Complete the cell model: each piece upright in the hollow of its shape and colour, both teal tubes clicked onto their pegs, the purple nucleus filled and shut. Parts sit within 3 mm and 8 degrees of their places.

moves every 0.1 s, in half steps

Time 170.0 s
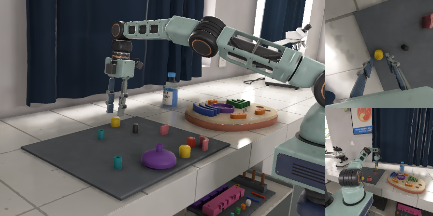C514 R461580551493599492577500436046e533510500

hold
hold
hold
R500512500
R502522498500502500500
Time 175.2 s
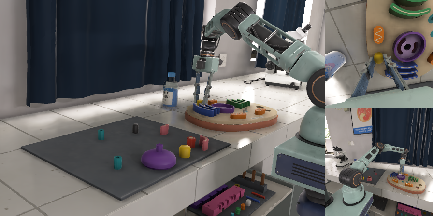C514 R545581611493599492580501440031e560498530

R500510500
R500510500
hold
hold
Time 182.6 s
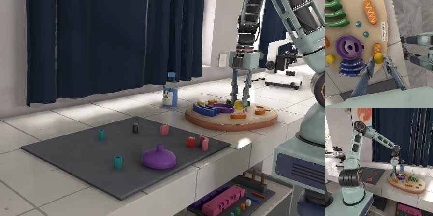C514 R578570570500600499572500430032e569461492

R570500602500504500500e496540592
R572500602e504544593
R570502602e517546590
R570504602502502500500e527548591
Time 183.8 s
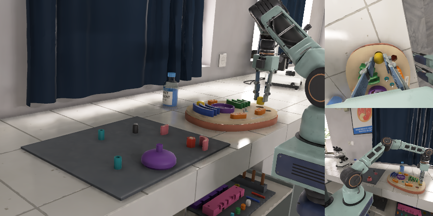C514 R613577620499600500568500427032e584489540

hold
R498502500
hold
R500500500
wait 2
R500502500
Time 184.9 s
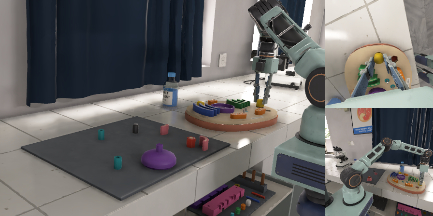C514 R613579620499600500568501427032e583490540

R500508500
R500508500
R500510500
R500510500
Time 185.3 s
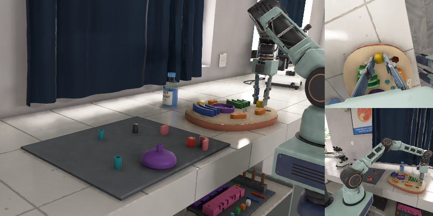C514 R613581620499600500568501427032e583490540

R500508500
R500506500
hold
hold
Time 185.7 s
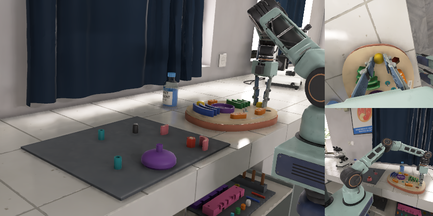C514 R613583620499600500568501427032e583491540

hold
R500500500500500500510
hold
hold
hold
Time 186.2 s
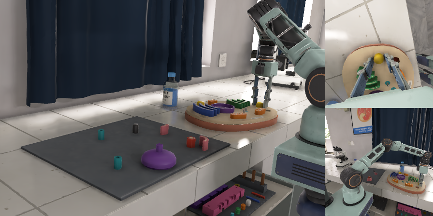C514 R613583620499600500568501427042e583491540

R500494500
R500482500
R496466496
R491452489
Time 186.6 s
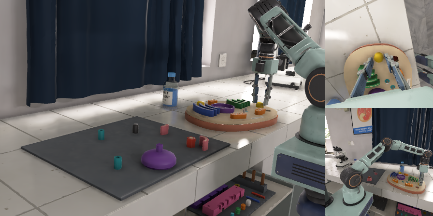C514 R612579620499600500568501427042e583489539

R477452469500502500500
R456462439498504500500e458454443
R436474417498504498496
R429484408500504498500
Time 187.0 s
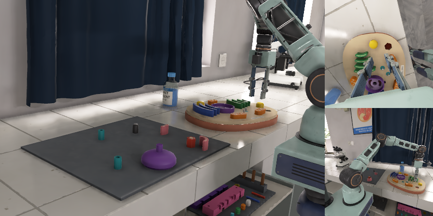C514 R603571608499600500567501426042e576479528

R430492404498504500500
R430496402498504500500
R428498402498504500500e467460408
R426498402498504500500
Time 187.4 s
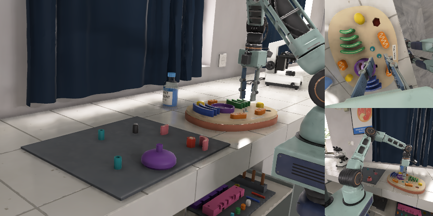C514 R588570587499600500565501424038e568468507

R426498404498504500500
R428498404498504500500
R429500406498506500500
R427500406e499482415
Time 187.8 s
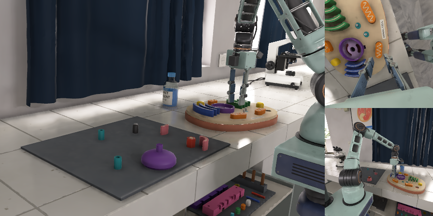C514 R572570565500600500562500421038e567461487

R428500404498504500500
R426500402498504500500
R428502404498504500500
R428502404498504500500
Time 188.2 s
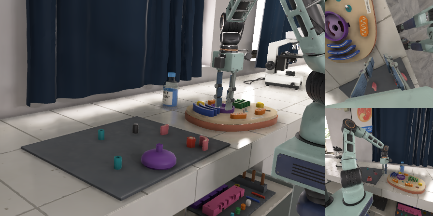C514 R557570544500600500559500419038e569457469

R426504402498504502500e508498428
R426506402498504502500e503504432
R426512404498504500500
R429518406
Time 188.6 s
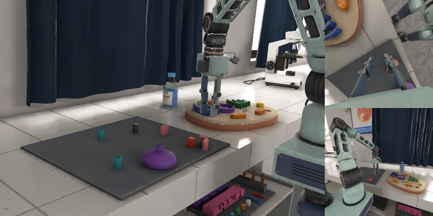C514 R541571523501600499557499418038e570458453

R437526415498502502500
R449534430498504502500
R463536452
R477536471
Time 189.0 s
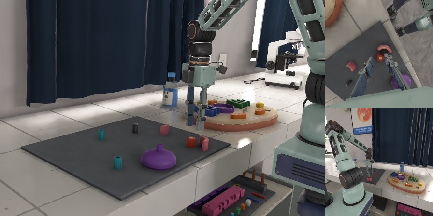C514 R529578508501600499555499416038e567462445

R489530487
R498520498
R500512500
hold
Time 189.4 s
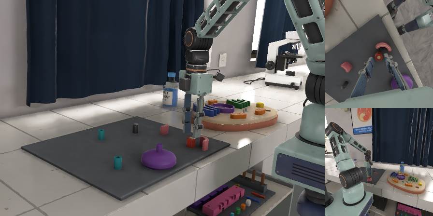C514 R528583506500600499555499416038e565463445

hold
hold
R500508500
R500518500
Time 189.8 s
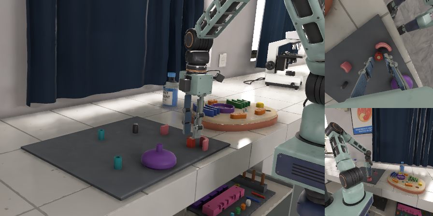C514 R528584506500600498555499416038e564464445

R500524502
R500522502
R500516500
R500508500500500500481
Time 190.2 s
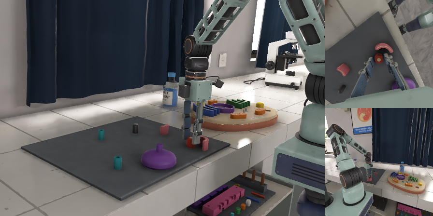C514 R528588506500600499555499416038e562465446

hold
R500500500
hold
hold
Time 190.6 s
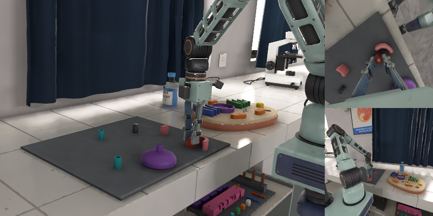C514 R528589506500600499555499416025e561465446

hold
R500498500500500500490
R500488500
R502474502
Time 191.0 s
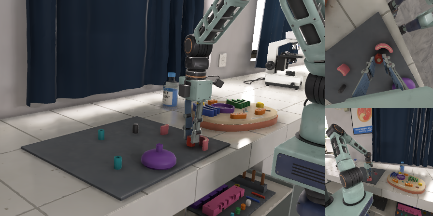C514 R528587506500600499555499416025e562465446

R509456511500498500500e527484495
R520442522e532478499
R540438544500498500500
R559444567
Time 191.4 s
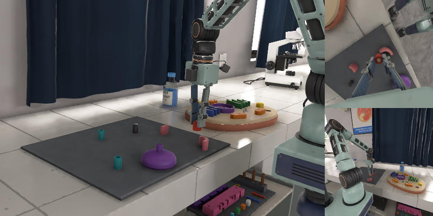C514 R534575513500600499556499417025e569460447

R574458582500496498500
R581470589
R583482591502496498500
R583488593502496498500
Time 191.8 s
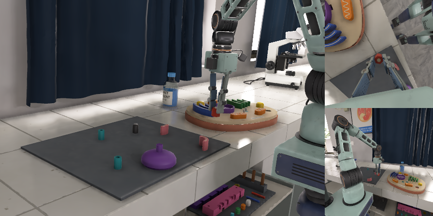C514 R552569532500600499559499419025e574455459

R585494593500496498500
R585498593500494498500e489504567
R583500593502494500500e487510569
R583500591502496500500
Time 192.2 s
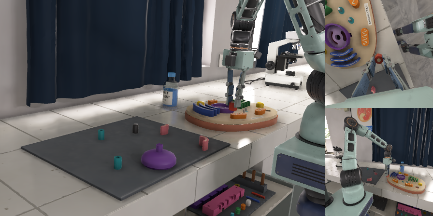C514 R570568553499600498562499421025e573456475

R583500591502496500500
R585500593502496498500
R585502593502496498500
R583502591502496500500e501530589
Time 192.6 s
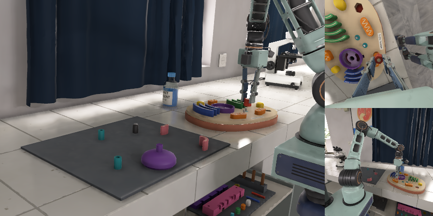C514 R588568573500600499564499424025e572460494

R585502591502496500500e507534591
R583506591502496500500e516538592
R583510591502496500500e524542593
R579514587502496500500e529544588
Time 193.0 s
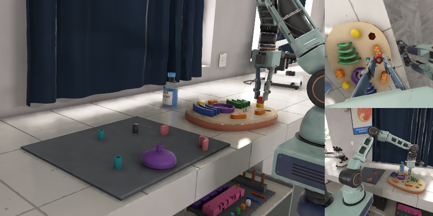C514 R606570593499600499567500426025e575469515

R569520574
R554526558502498500500
R536528540
R520528524502498498500
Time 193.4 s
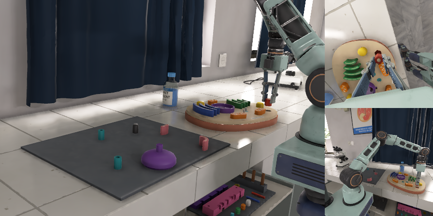C514 R617575605499600499568500427025e581478529

R507522509
R502514502502500500500
R500508500
hold
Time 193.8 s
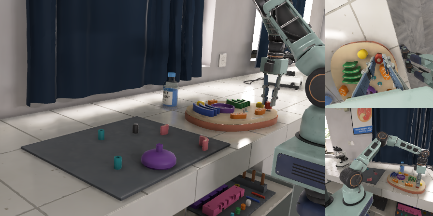C514 R617578605499600500568501427025e582479531

hold
hold
R500502500
R500508498
R498510498
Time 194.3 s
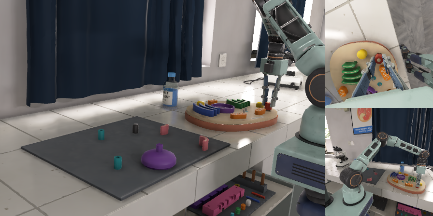C514 R617579605499600500568501427025e581479531

R498510500
R500508502
R500508500
R500508500
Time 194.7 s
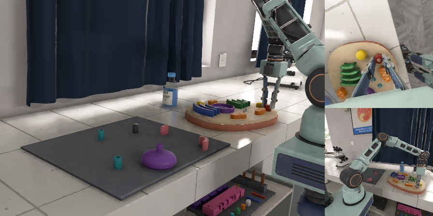C514 R617581605499600500568501427025e581480532

R500508500
R500510500
R500510500
R500506500
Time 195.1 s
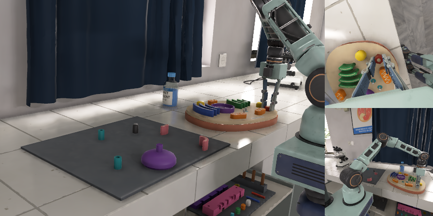C514 R617583605499600500568501427025e581481532

hold
hold
R500500500500500500510
R500500500500500500509
hold
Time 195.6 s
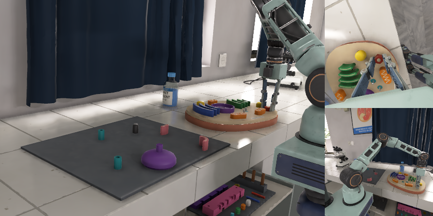C514 R617583605499600500568501427034e581481532

hold
R500494500
R500482500
R491472491500498500500
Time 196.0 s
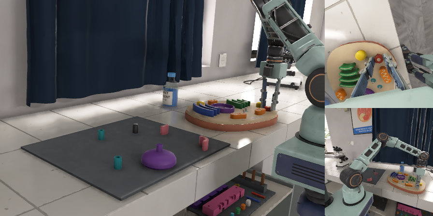C514 R617582605499600500568501427034e581480532

R474466475
R455470453500496500500
R436476435500494498500e463460432
R426484424500492498497e460460421
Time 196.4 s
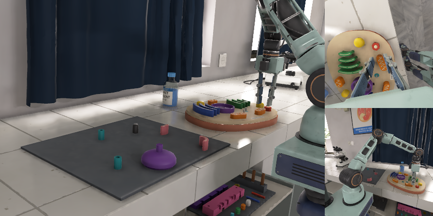C514 R608575596499600501570501429034e577472521

R416490417498492500500
R416494415498492500500
R416496415498492500500
R415496413498492500500
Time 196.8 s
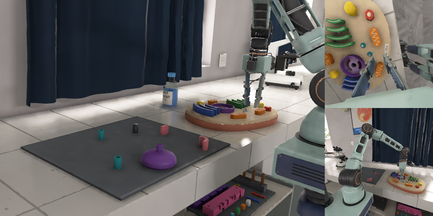C514 R590574577500600500575501434031e572463501

R415498413498492500500e495472417
R415500413500492500500e496478419
R413500412500492500500
R413500412498492502500
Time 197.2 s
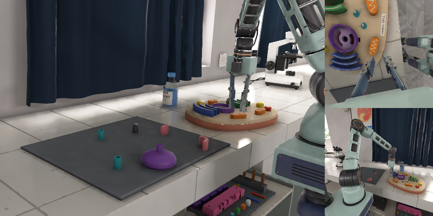C514 R571574558500600501579500438031e572457483

R414500415498492502500
R414500415498492500500
R413500412498492500500
R413500412498492502500e503498448
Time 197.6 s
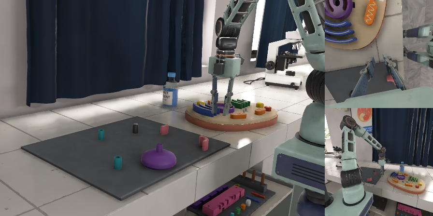C514 R552574539500600500582500443031e575454470

R413500412498492502500
R413500410498492502500
R415500413500492502500
R415500413500492500500
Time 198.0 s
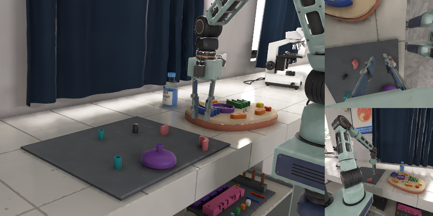C514 R532574517500600500586500449031e574456456

R413500410498492500500
R415502411498492502500e478518458
R417502413498492502500
R417500413498492502500
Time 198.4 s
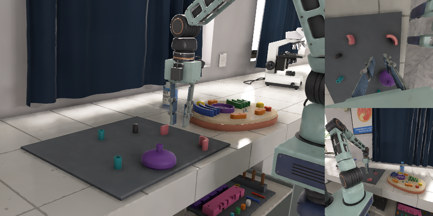C514 R515574501501600500589499454031e570459449

R413502412500492502500
R415502413500492502500
R415504411498492502500
R417506413498492500500e464540464
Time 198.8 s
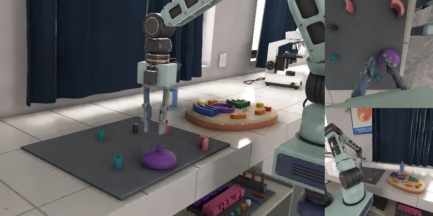C514 R496574481500600500591500459031e564466441

R418510415498492500500e462546464
R424516420498492502500
R438518435500494502500
R453520453500496502500
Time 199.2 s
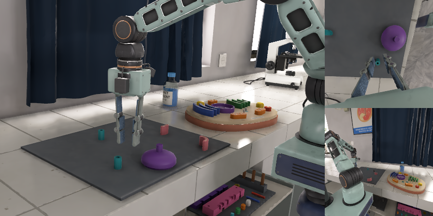C514 R480577464501600500593499464031e555476434

R469524469498496502500
R482522484
R492516495
R500510500
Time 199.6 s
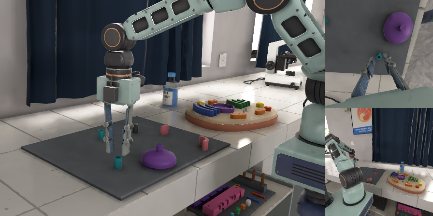C514 R475581460501600499594499465031e552480433

hold
R500502502
hold
R500500500
